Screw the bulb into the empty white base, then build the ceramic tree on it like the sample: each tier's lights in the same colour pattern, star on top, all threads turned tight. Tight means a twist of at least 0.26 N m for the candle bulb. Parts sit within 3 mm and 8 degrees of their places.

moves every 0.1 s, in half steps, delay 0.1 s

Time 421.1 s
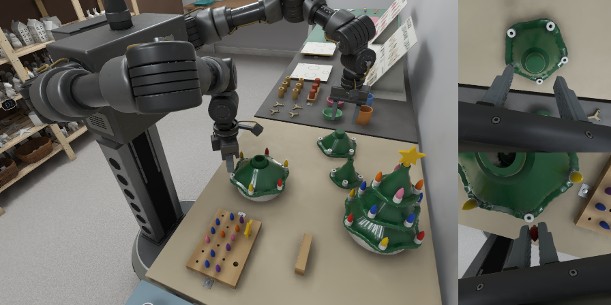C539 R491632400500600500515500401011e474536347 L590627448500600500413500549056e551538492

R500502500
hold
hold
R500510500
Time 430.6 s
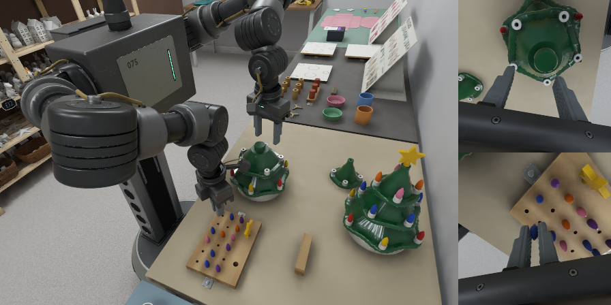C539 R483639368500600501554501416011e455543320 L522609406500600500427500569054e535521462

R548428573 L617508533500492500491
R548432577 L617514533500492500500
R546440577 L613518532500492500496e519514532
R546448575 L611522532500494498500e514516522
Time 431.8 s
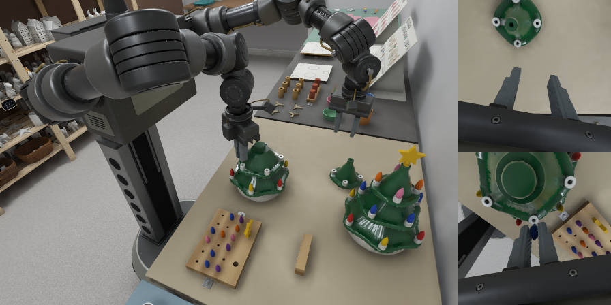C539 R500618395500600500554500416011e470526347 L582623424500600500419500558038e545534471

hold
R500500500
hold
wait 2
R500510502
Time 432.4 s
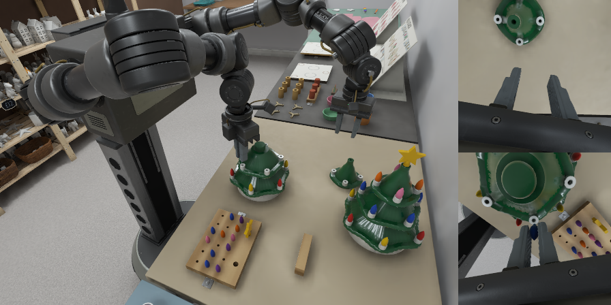C539 R500618395500600500554500416011e470526346 L583624424501600500419500558038e545536471

R500520502
R500526502
R500524500
R500520500
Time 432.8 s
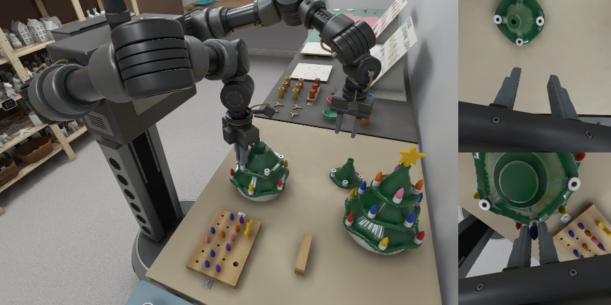C539 R500622395500600500554500416011e471528347 L583624424501600500419500558038e545535471

R500514500
R500508500
hold
hold
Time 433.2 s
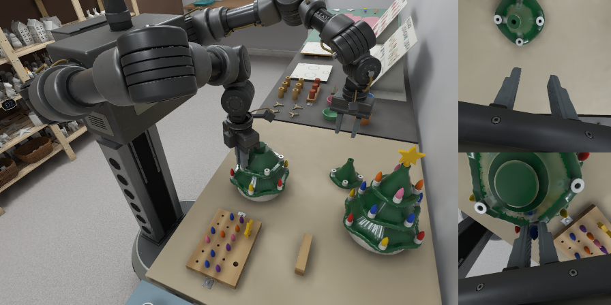C539 R500625395500600500554500416011e472531347 L583624424501600500419500558038e545535471

hold
R498500500500502500510
hold
R500500500500500500500
hold
R500488500
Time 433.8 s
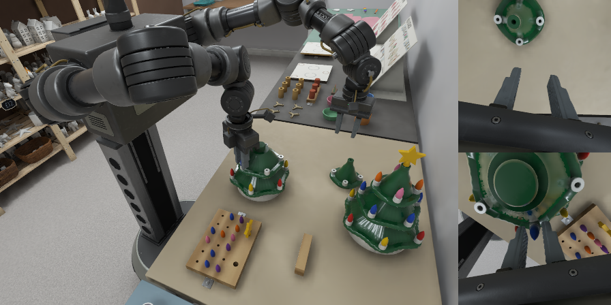C539 R500625395500600500553500415021e472531347 L583624424501600500419500558038e545535471

R498470500
R496452490500504500500
R489442472500508500500e468454479
R483464450500514500500
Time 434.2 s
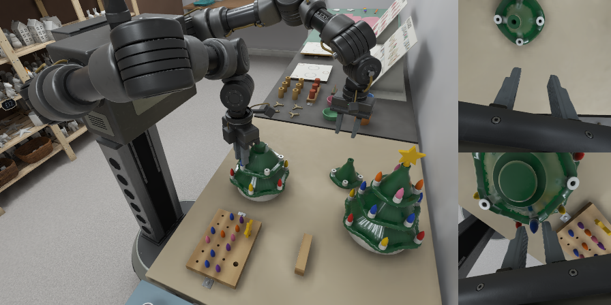C539 R500619395500600500553500415021e470527346 L583624424501600500419500558038e545535471

R477514434500518500500
R474562429500520500500 L500500498
R476584430500520500500
R481588438500518500500
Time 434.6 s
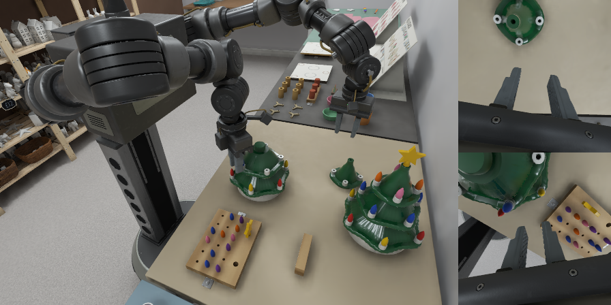C539 R496620383500600500542500409021e464527336 L583624424501600500419501558038e545535471

R481590444500516500500
R481590450500516500500
R483588458500514500500e489560472
R491572472500508500500e496550484
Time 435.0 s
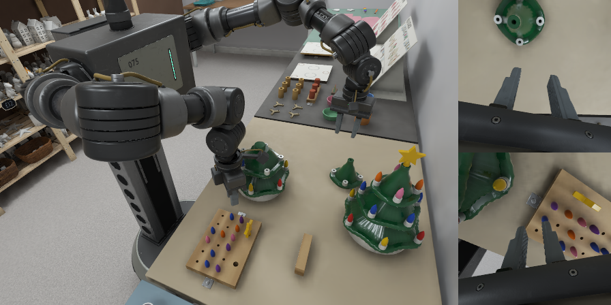C539 R492639371500600500531500405021e461542326 L583624424501600500419501558038e545535471

R498552486e500538492
R500532498e504526500
hold
hold
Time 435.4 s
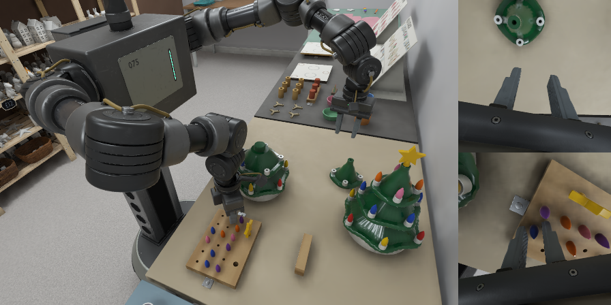C539 R491651367500600500528501404021e461550324 L583624424501600500419500558038e545536471

R500498500
hold
R500500500500500500488
hold
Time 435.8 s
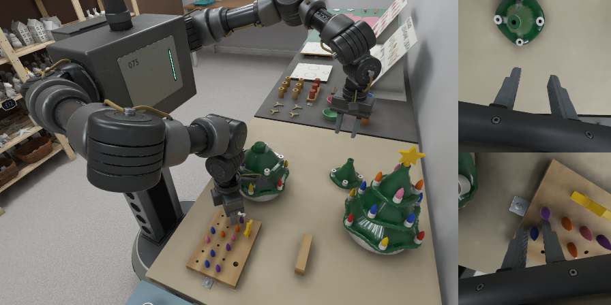C539 R491651367500600500528500404021e461550324 L583624424501600500419500558038e545536471

hold
hold
R498488500
R498466500500500500497
R508440508500502500500
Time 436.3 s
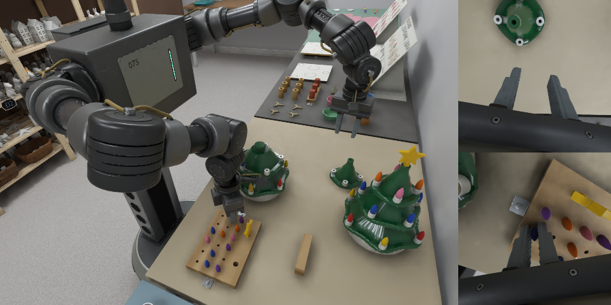C539 R491650367500600500528500404011e461550324 L583624424501600500419500558038e545536471

R524420521500506500500
R541408539500510500500
R551410549498514500500
R559416555500516500500
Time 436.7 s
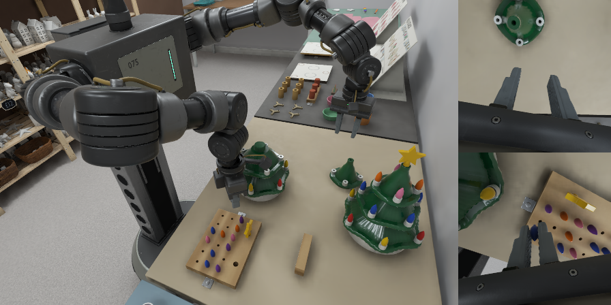C539 R495635371500600500524500403011e461540328 L583624424501600500419500558038e545536471

R565420559500516500500e534444569
R567426561500518500500e534446577
R569430564500518500500e532440591
R571440566500518500500e532454595
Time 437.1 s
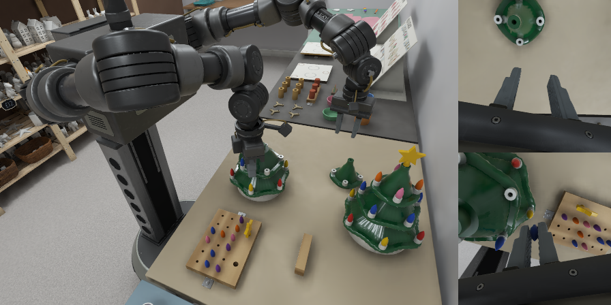C539 R508619383500600500512500401011e468528341 L583624424501600500419500558038e545535471

R578450570500520500500e534472599
R576480568500520500500
R565520559500516498500
R547546539500512498500
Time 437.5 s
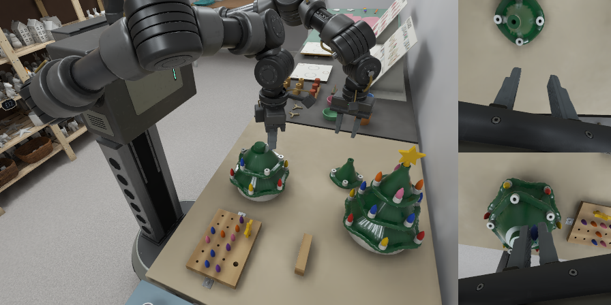C539 R523609397500600500498500400011e475522361 L583624424501600500419500558038e545536471

R522548518
R506534504
hold
R498504500
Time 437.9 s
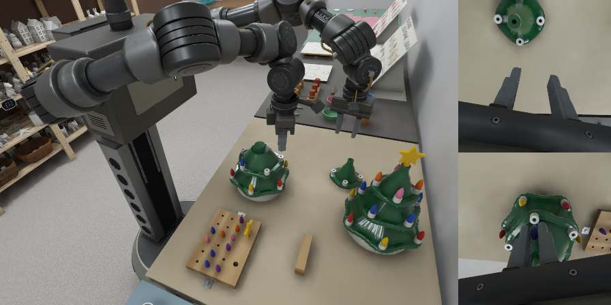C539 R529618403500600500493500400011e480530369 L583624424501600500419500558038e545535471

R500500500
hold
R500506500
R500516500
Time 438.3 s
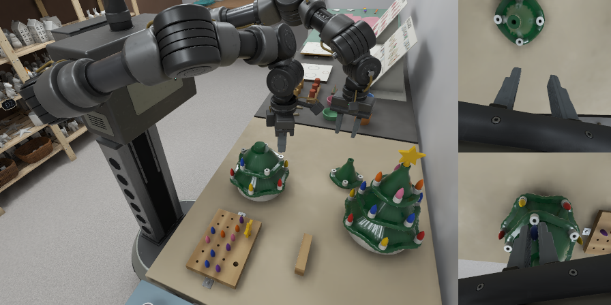C539 R529618403501600500493500400011e480530369 L583624424501600500419500558038e545535471

R500524500
R500526500
R498524500
R500518500
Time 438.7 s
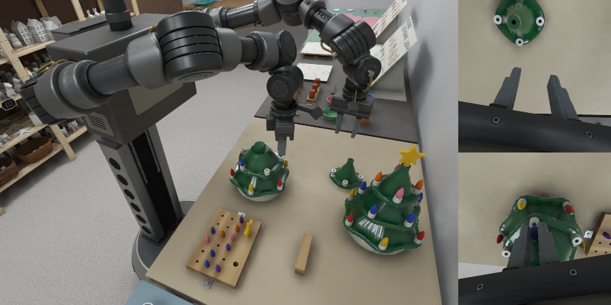C539 R529623403500600500493500400011e481533368 L583624424501600500419500558038e545536471

R500510500
hold
hold
hold
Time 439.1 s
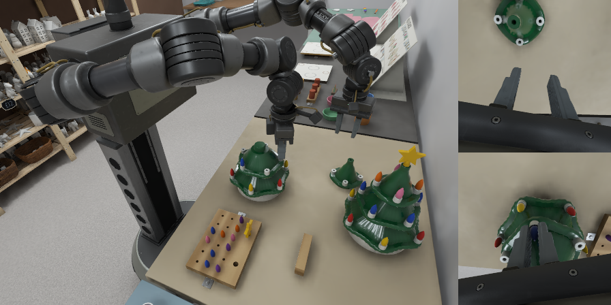C539 R529625403501600500493500400011e482534368 L583624424501600500419500558038e545536471

R500500500500500500510
hold
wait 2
R498490500
R498470500
